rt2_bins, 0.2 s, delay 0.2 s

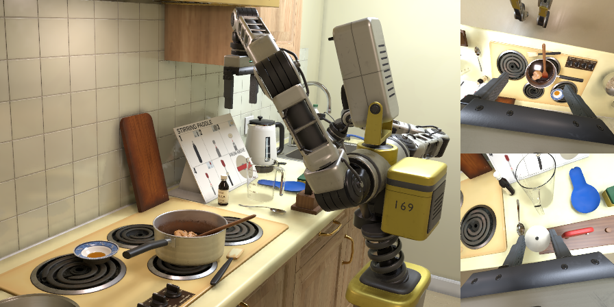R 389 -383 183, 57 13 -81, 9 -99 -9, 48. L 368 142 453, 0 0 -100, 0 100 0, 110. Base. Camera -375 1341 673, 52 -81 -25, -83 -55 4

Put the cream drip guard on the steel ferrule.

0 128 128 124 129 127 128 166 128 128 128 128 128 128 0 128 128 128
